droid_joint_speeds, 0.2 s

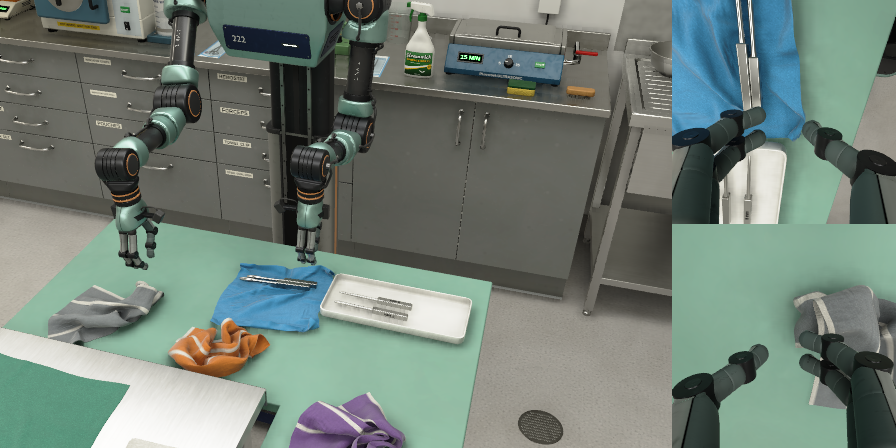R joints 35 -11 60 -2 -94 6, 595 -112 937, 0 12 -99, 100 1 0, 27, tips 0 -23 145, 12 21 147, -12 21 146. L joints 4 -2 104 -2 -108 4, 433 229 925, -1 0 -100, -100 -8 1, 32, tips 0 25 146, 12 -24 147, -12 -24 147. Torso joints 860. Base. Camera 1690 709 1884, -79 -27 -55, -32 95 1

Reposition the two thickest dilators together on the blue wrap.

[-0.01, -0.01, 0.01, -0.01, -0.01, 0.00, 0.79, 0.000, 0.000, 0.000, 0.000, 0.000, 0.000, 0.000, 0.000, 0.000, 0.27, -0.24, -0.33, -0.25, 0.06, -0.03, 0.74, 0.000, 0.000, 0.000, 0.000, 0.000, 0.000, 0.000, 0.000, 0.000, 0.000, 0.000, 0.000, 0.00]
